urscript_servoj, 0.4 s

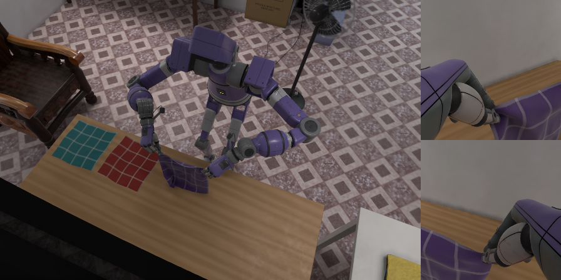R joints 59 48 -27 124 53 -64 51, 518 -113 1037, 15 52 -84, 97 10 23, 0, tips 14 41 125, 17 52 126, 6 45 62, -10 44 55. L joints 90 68 -71 123 56 -32 60, 517 117 1036, 17 -55 -82, -93 20 -32, 0, tips 14 -40 126, 17 -50 125, 7 -45 63, -10 -44 56. Torso joints 438. Base. Camera 995 343 2184, -48 -20 -86, -41 91 1
servoj([1.0380, 0.8440, -0.4707, 2.1674, 0.9178, -1.1098, 0.8891]) # right
rq_move(255) # right
set_thumb([0.014, 0.041, 0.125]) # right
set_index([0.017, 0.052, 0.126]) # right
set_middle([0.006, 0.045, 0.062]) # right
set_ring([-0.010, 0.044, 0.055]) # right
servoj([1.5779, 1.1818, -1.2354, 2.1384, 0.9832, -0.5574, 1.0414]) # left
rq_move(255) # left
set_thumb([0.014, -0.040, 0.126]) # left
set_index([0.017, -0.050, 0.125]) # left
set_middle([0.007, -0.045, 0.063]) # left
set_ring([-0.010, -0.044, 0.056]) # left
set_torso([0.438])
set_base([0.000, 0.000, 0.0000])

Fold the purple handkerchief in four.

servoj([1.1365, 0.8446, -0.4468, 2.1172, 1.0462, -1.1033, 0.8686]) # right
set_thumb([0.016, 0.057, 0.120]) # right
set_index([0.019, 0.037, 0.120]) # right
set_middle([0.006, 0.044, 0.063]) # right
servoj([1.7260, 1.1618, -1.2394, 2.0868, 1.2073, -0.6409, 0.9970]) # left
rq_move(254) # left
set_thumb([0.016, -0.057, 0.119]) # left
set_index([0.019, -0.036, 0.120]) # left
set_middle([0.007, -0.044, 0.063]) # left
set_ring([-0.010, -0.043, 0.056]) # left
set_torso([0.437])
set_base([0.000, 0.000, -0.0001])
